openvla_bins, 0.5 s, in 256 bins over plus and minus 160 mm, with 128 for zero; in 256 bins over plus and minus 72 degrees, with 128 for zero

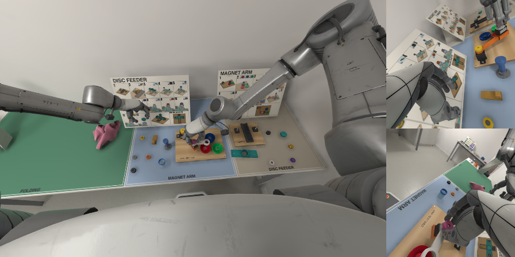R 6 62 643, 0 55 84, -98 15 -9, 18, tips 16 33 134, 26 67 135, 7 67 135, -11 45 62. L -282 -55 703, 0 54 84, -81 49 -31, 41, tips 14 -22 134, 25 -79 136, 7 -80 135, -11 -43 71. Base. Head -5 57. Camera 694, 0 -54 -84

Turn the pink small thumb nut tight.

128 128 128 128 183 214 7 128 128 129 128 128 128 128 128 128 128 129 127 128 128 128 128 128 128 101 128 128 128 128 128 128 128 128 128 128 128 128 128 128 128 128 128
